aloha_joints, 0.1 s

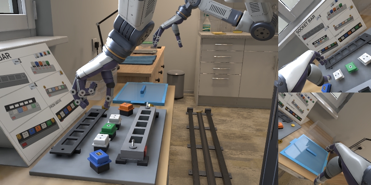R joints -35 23 39 135 46 -75 -8, 309 -410 236, 0 0 -100, 100 0 0, 96, tips 15 -12 123, 21 106 124, 4 106 125, -13 107 122, -28 104 102. L joints 75 51 -120 116 16 -57 99, 472 204 150, 0 0 -100, -100 2 0, 43, tips 15 -18 125, 24 -76 126, 6 -76 125, -10 -40 66, -21 -39 59. Torso joints 847. Base. Camera 275 823 368, 13 -95 -28, -99 -14 0
[1.313, 0.888, -2.093, 2.023, 0.280, -0.991, 1.734, 0.45, 0.015, -0.018, 0.125, 0.024, -0.076, 0.126, 0.006, -0.076, 0.125, -0.010, -0.040, 0.066, -0.021, -0.039, 0.059, -0.608, 0.403, 0.688, 2.364, 0.807, -1.312, -0.135, 1.00, 0.015, -0.012, 0.123, 0.021, 0.106, 0.124, 0.004, 0.106, 0.125, -0.013, 0.107, 0.122, -0.028, 0.104, 0.102, 0.847, 0.000, 0.000, 0.000]

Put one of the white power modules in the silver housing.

[1.303, 0.874, -2.114, 1.999, 0.253, -0.977, 1.763, 0.45, 0.015, -0.018, 0.124, 0.024, -0.076, 0.126, 0.006, -0.077, 0.125, -0.010, -0.040, 0.067, -0.021, -0.039, 0.060, -0.609, 0.402, 0.687, 2.363, 0.806, -1.310, -0.136, 1.00, 0.015, -0.012, 0.123, 0.021, 0.106, 0.124, 0.004, 0.106, 0.125, -0.013, 0.107, 0.122, -0.028, 0.104, 0.102, 0.847, 0.000, 0.000, 0.000]
